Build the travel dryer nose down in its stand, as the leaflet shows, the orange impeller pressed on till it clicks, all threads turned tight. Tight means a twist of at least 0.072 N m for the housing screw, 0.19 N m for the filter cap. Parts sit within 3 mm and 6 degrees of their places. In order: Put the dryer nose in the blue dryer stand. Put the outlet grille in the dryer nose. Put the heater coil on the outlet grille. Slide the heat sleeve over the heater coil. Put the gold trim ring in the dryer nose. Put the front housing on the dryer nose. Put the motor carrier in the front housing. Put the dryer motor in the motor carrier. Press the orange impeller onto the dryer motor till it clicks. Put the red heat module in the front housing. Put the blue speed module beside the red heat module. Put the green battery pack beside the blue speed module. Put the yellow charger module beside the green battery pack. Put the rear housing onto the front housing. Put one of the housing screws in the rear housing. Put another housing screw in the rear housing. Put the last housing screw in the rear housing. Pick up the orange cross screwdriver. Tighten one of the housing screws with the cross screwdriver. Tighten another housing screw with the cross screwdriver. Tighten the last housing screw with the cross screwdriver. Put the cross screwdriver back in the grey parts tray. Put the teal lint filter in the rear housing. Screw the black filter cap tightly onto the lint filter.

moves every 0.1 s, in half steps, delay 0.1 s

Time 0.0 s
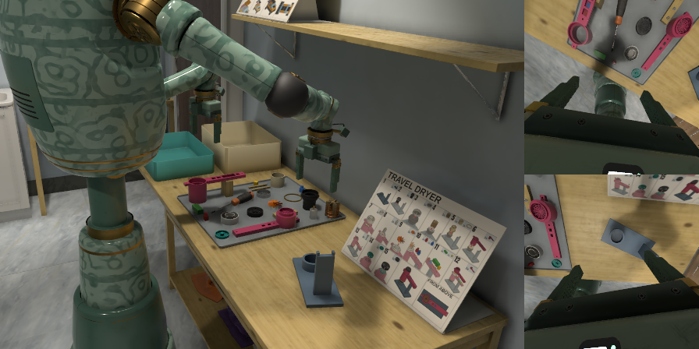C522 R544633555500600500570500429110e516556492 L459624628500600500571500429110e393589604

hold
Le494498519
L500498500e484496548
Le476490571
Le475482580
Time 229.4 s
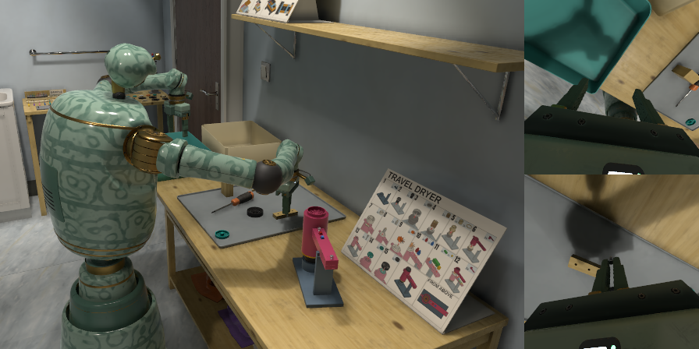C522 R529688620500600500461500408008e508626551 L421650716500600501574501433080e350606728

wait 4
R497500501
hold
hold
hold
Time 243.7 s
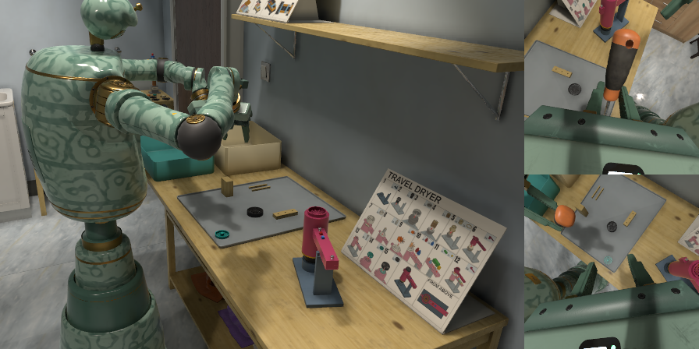C522 R486609585511585551597500478056e472578486 L469620618539575447419500441026e409584709

R480468528513462498500 L491468483491522495500
R480468528512462500500 L494482490495512497500
R478468527512464502500 L497492496
R478468527512464502500
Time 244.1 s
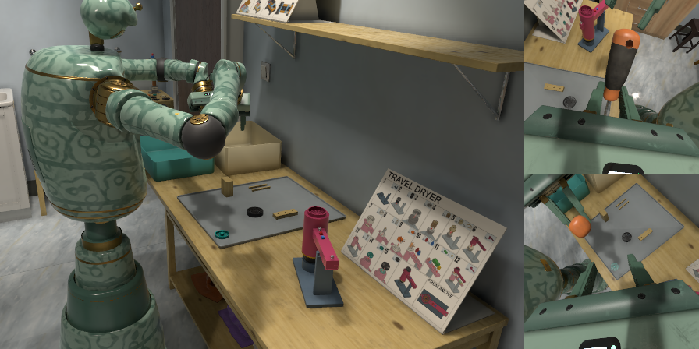C522 R482603590497580560600500505056e474579489 L467613615532571437411500455026e409584709

R478468527512462502500
R479470525512464502500
R480470523511466504500
R483476518510472503500
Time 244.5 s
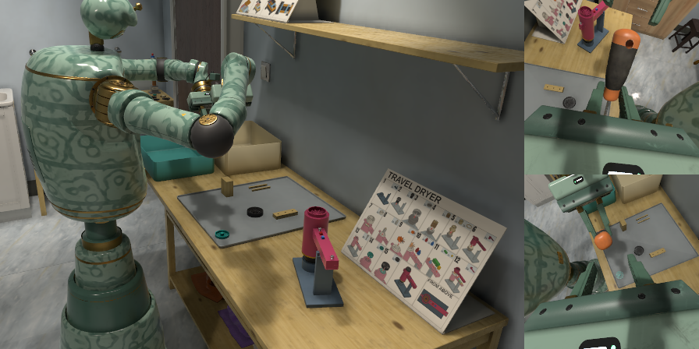C522 R477596597477574564594500534056e479580496 L467613615532570437411500455026e409584709

R488482514506480501500
R492490507503490502500
hold
hold
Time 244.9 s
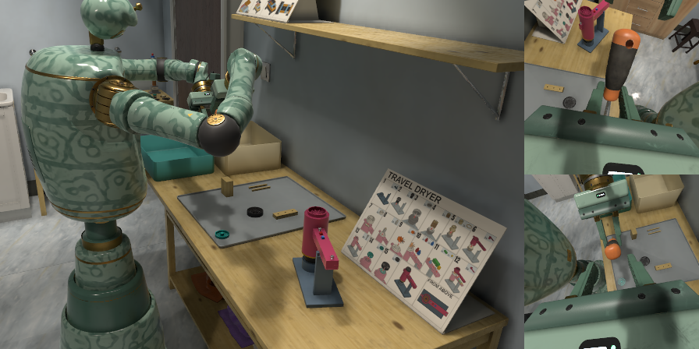C522 R475593599468571563589500545056e481581498 L467613615532570437411500455026e409584709

hold
hold
hold
L497502501
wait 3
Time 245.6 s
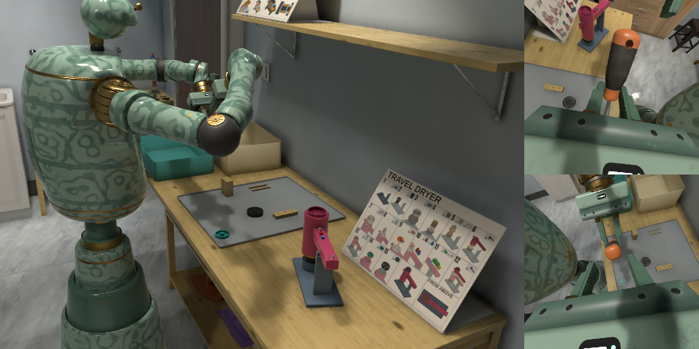C522 R475593599468571563589500545056e481581498 L467614615532570437411500455026e409584709

R494512515495500497500
R489524533493500496500
R483534543493500496500
R482540545495500497500
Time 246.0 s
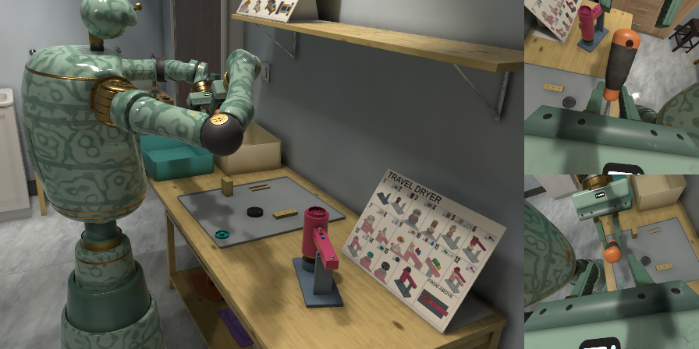C522 R474596603469573561589500545056e485582504 L467614615532571437411500455026e409584709

R479544541
R479546537
R482538531
R486530524
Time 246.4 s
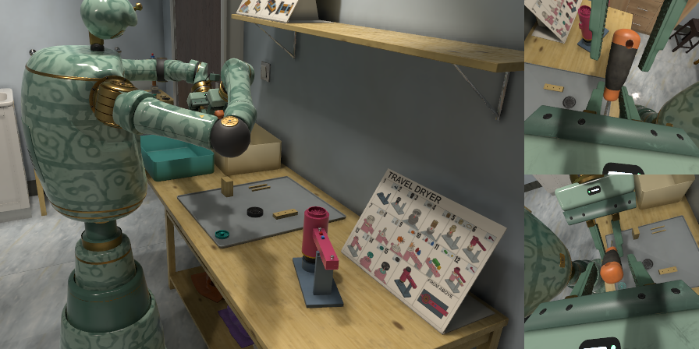C522 R470604611470575559589500545056e487585510 L467614615532571437411500455026e409584709

R493516512
hold
hold
R500498500500500500460
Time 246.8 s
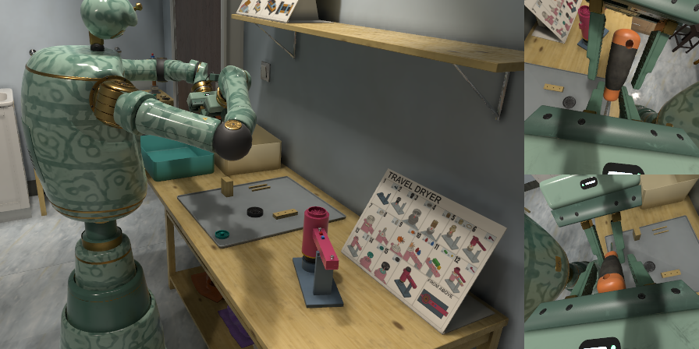C522 R469609614470575559589500545056e487588512 L467614615532570437411500455026e409584709

R499498502500500500460
R499498502500500500460
R498498499500500500490
R498498499500500500490
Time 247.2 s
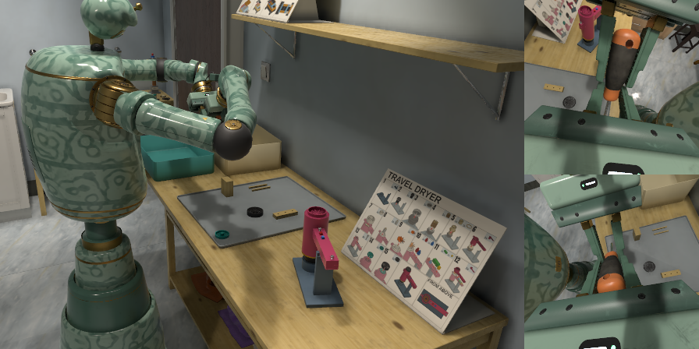C522 R469608614470575559589500545033e488588513 L467614615532570437411500455026e409584709

R498500499501500498490
hold
R500500500500500500500
hold
hold
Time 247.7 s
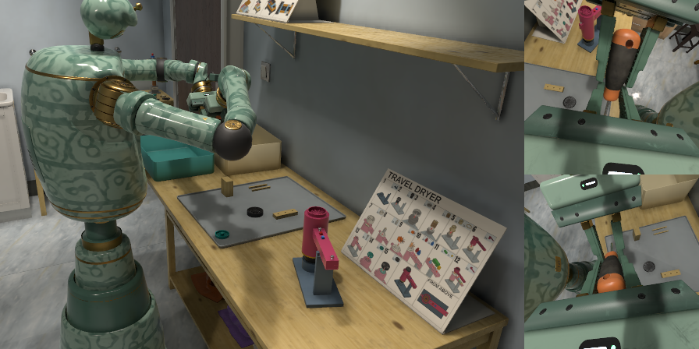C522 R469608614470575559589500545033e488588513 L467614615532570437411500455026e409584709

hold
L498498499500500500524
hold
hold
L500500500
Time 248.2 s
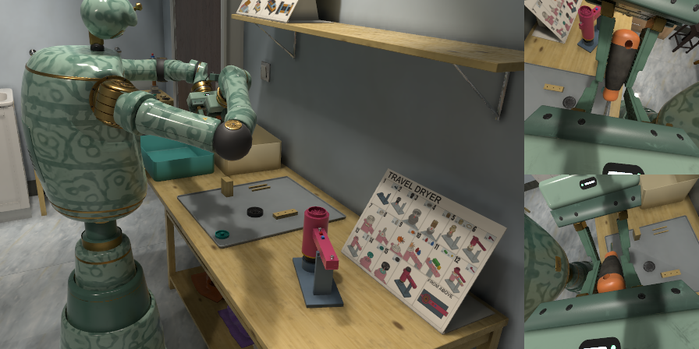C522 R469609614470575559589500545033e488588513 L467614615532570437411500455050e409584709

L497494505
R498498499 L492484514
L485468526
L478454538
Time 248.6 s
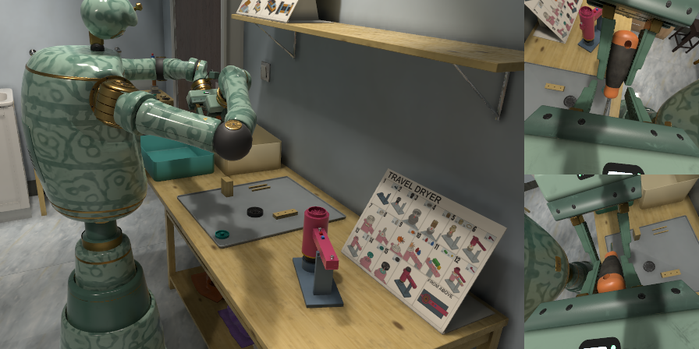C522 R469608614470575559589500545033e488588513 L466612617532570437411500455050e408583710

L474444547
L471440552
R506500490498498499500 L475452553503500502500
R520502468495494497500 L485480551510502506500
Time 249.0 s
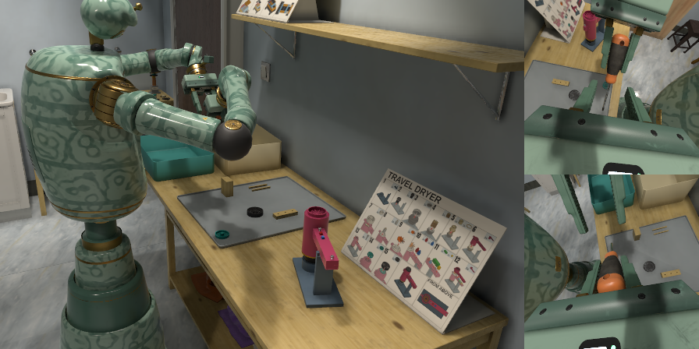C522 R469609614470575559589500546033e487588512 L461599628532571437411500454050e397575717

R537504443491488495500 L490500559519502511500
R552506419488482493500 L490510575526500515500
R562506406485480489500 L487512589531500515500
R564508403484480488500 L486512595532500516500
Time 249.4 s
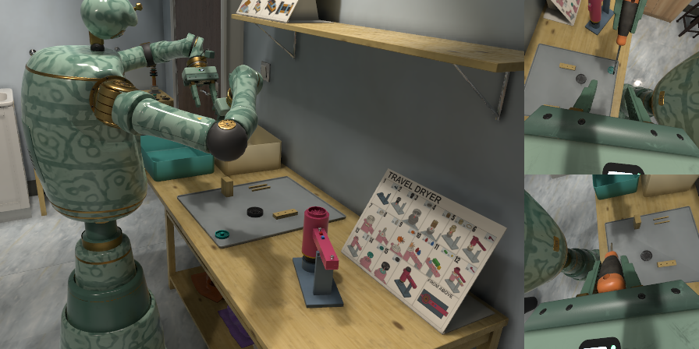C522 R479610599468581549583500555033e484585503 L458601643525583450411500455050e392570719

R565508401484478488500 L485510600534500517500
R566508399484478488500 L485512600536500518500
R569508399485478487500 L485512600536500518500
R569510399485478487500 L485510600534500517500
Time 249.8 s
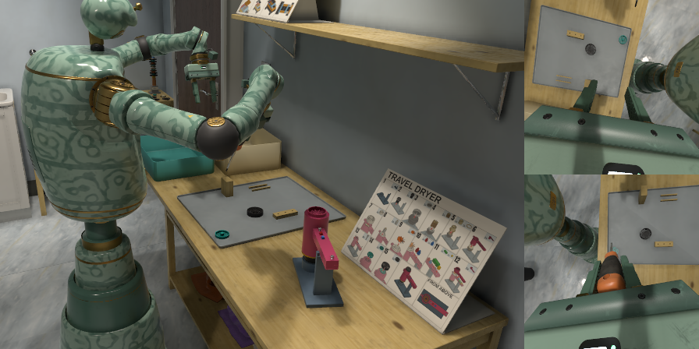C522 R493612578468588535574500567033e480582496 L456603664514595472411500455050e388564720

R568510400486478485500 L485508600534500517500
R568508400486478485500 L486508598534500517500
R568508400487478486500 L489506585530500517500
R569510401488480484500 L492504564523498513500
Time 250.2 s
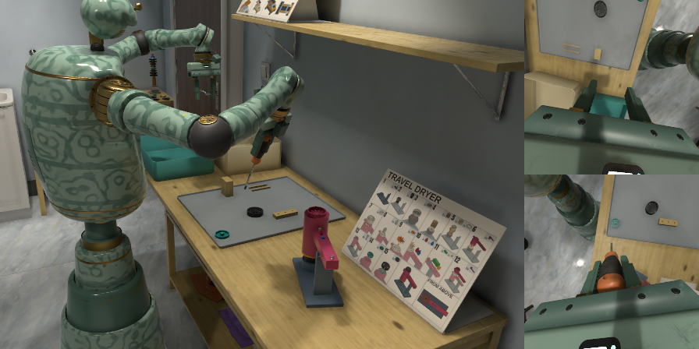C522 R507614557472593522562500578033e477580492 L453605683503600493411499455050e387560720

R569510401488480484500 L494502540515498506500
R569510401486478483500 L496502519508500502500
R569510401487478481500
R569510401489478482500 L500500500
